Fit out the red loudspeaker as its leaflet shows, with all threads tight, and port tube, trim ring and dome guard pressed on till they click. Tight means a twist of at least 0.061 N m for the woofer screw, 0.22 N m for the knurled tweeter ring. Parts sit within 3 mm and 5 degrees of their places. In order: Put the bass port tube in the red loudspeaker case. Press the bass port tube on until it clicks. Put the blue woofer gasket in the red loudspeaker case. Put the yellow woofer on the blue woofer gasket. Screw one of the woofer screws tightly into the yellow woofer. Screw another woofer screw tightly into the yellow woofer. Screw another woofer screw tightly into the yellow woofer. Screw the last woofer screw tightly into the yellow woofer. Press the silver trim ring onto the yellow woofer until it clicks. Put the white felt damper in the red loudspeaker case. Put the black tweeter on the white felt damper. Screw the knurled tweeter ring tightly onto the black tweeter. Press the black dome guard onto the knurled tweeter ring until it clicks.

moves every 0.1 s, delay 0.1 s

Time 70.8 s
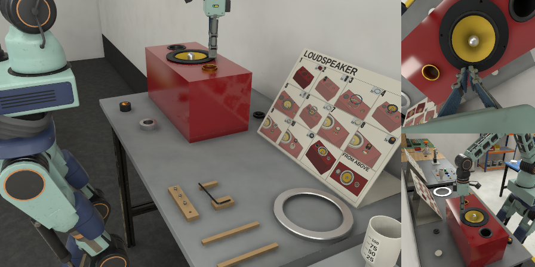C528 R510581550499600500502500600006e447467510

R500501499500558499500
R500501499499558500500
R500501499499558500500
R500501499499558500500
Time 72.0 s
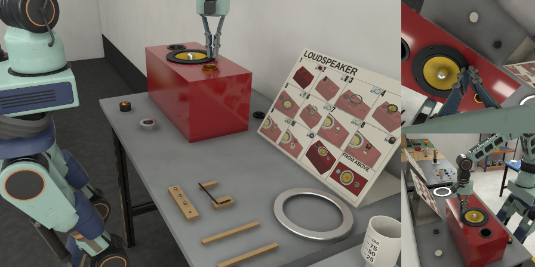C528 R510581550499600500596501471006e438469522

hold
hold
R500499501500486500500
R500499501500463500500
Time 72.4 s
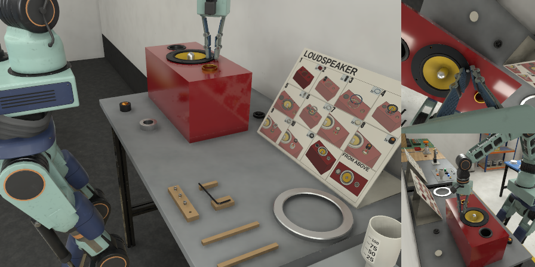C528 R510582549498600500596501473015e439470522

R501500500500447500500
R501500500500443500500
R500500500500442500500
R500500500500442500500
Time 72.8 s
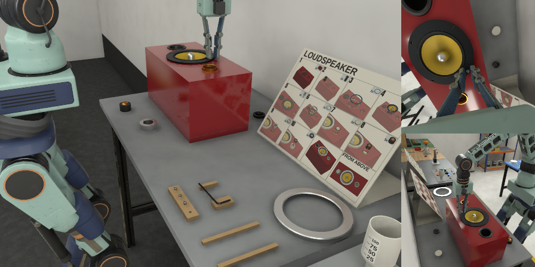C528 R511582550499600499588501548015e442468518

R500500500501441500500
R500500500501441501500
R500499500500443501500
R500499501500443500500
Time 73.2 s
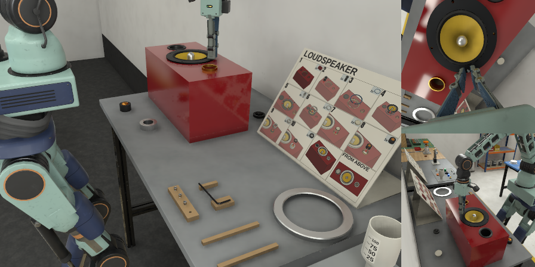C528 R510581550499600500519500598015e445467512

R500500500500442500500
R500500499500442500500
R500501500500442500500
R500500500500441500500
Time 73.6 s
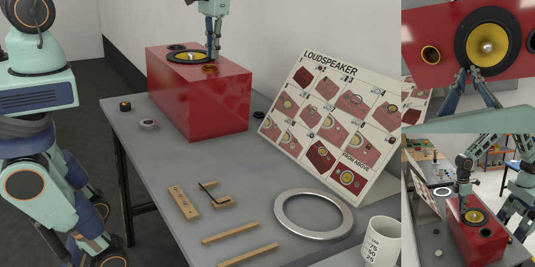C528 R510581550499600500438500578015e449467506

R499500500500442501500
R500500500500442501500
R500500500500442500500
R500500500500442500500
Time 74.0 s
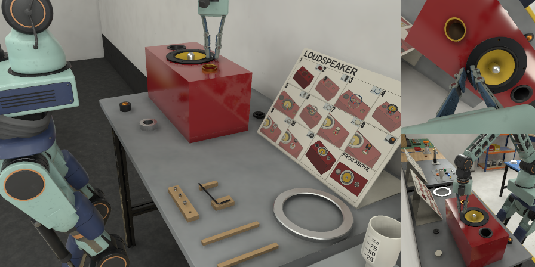C528 R510581550499600500400499502015e453467501

R500501500500441500500
R500501500500442500500
R499500500500443500500
R499500501500442501500
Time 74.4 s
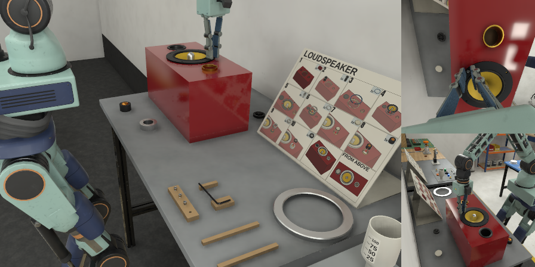C528 R510581550499600500434499425015e457469495

R500500500500441501500
R501500500500442500500
R500500500501456500484
R499501500501479500500
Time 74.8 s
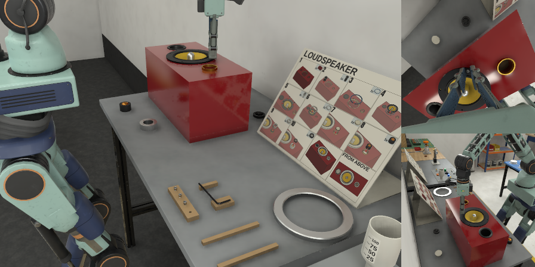C528 R510581550499600500513500401015e461471489

R500500500500494500500
hold
hold
hold
R500499500500514500500
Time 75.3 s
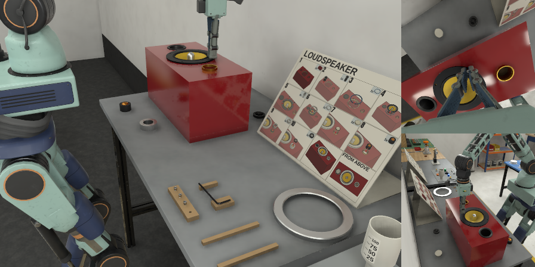C528 R510581550499600500524500403007e462472488

R500499500500537500500
R500499500500552500500
R500499500500557500500
R500499500499558500500
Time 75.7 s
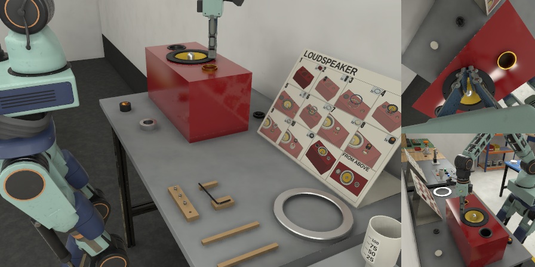C528 R510581550499600500478500402007e460470491

R500499500499558500500
R500499499499558499500
R500499499500558499500
R500499499500558500500
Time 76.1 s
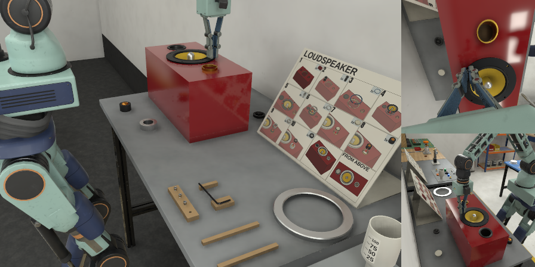C528 R510581550499600500411499454007e456468497

R500499499500558500500
R500499499499558500500
R500499499499558500500
R500499499500558500500
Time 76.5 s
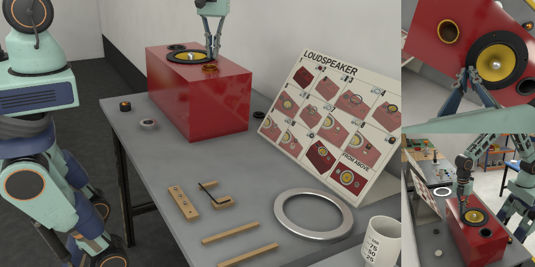C528 R510582550499600500408499538007e452467502

R500499499500558500500
R500499499499559500500
R500499499499558500500
R500499499500558500500
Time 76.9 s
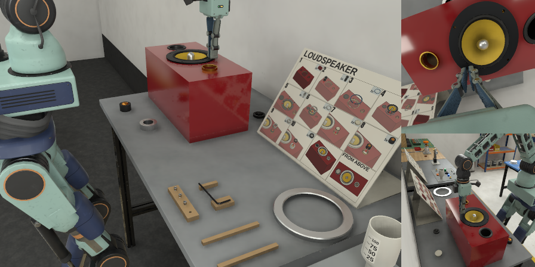C528 R510582550499600500470500595007e448467508

R500499499500559500500
R500499499499559500500
R500499499499558499500
R500499500499557499500
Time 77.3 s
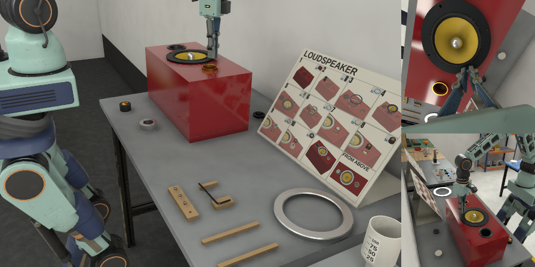C528 R510582550498600500555501584007e445468514

R500499500500558499500
R500499500500558500500
R500499500500559500500
R500499500499544499500
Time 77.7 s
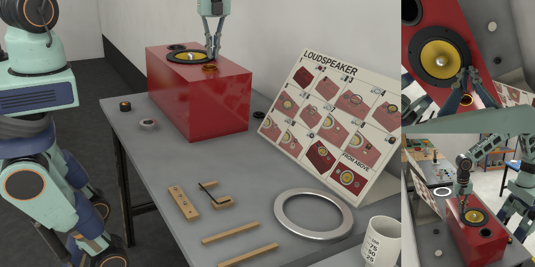C528 R510582550499600500599501512007e441469520

R500499500499521499500
hold
hold
R500499500500500500514
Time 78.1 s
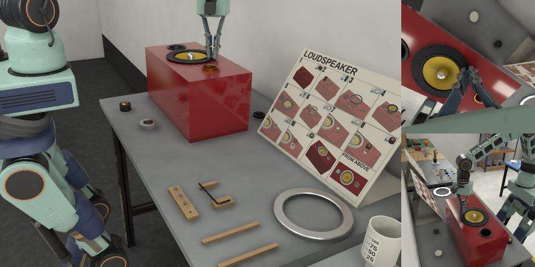C528 R510582550499600500596501472007e439470523

R500499500500500500509
hold
hold
R500501500500496500500
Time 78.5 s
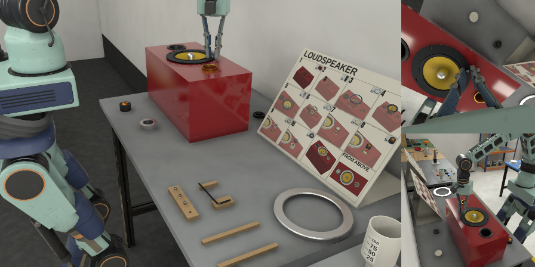C528 R510581550499600500596501472016e439470523

R500501500500476500500
R500500499500454500500
R500500499500443501500
R500499500500442501500
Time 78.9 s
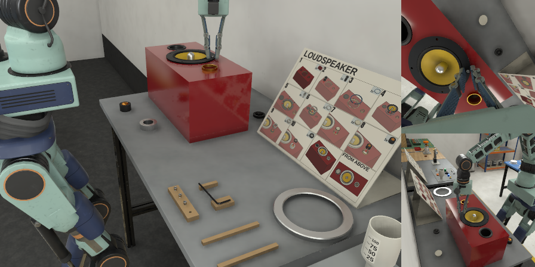C528 R510582550499600500600501506016e440469520

R500499501500442500500
R500500500500442500500
R500500500500441501500
R500500500500442501500
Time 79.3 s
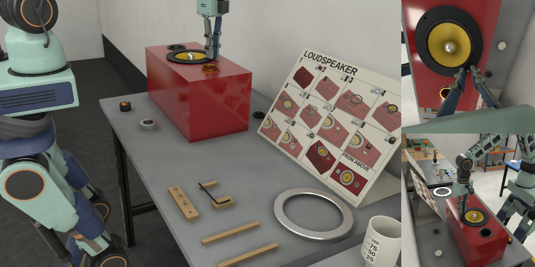C528 R510581550499600499559501581016e444467514

R500500500501442500500
R500500500501442500500
R500500500500443500500
R500500500500443500500
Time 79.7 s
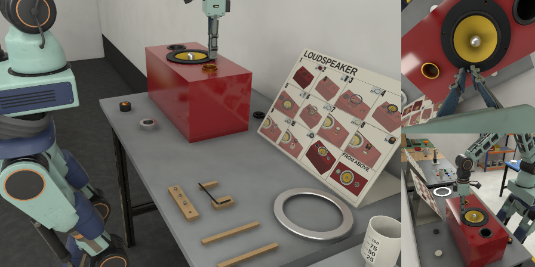C528 R510581550499600500476500597016e448467508

R500500500500442501500
R500500500500441501500
R500500500500442500500
R500500500500442500500
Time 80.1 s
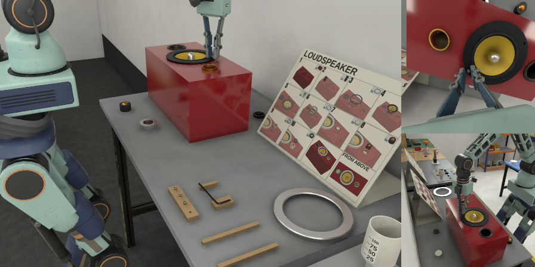C528 R510581550499600500410499544016e452467503

R500500500500441500500
R500500500500442500500
R499500500500442500500
R499501500500442500500
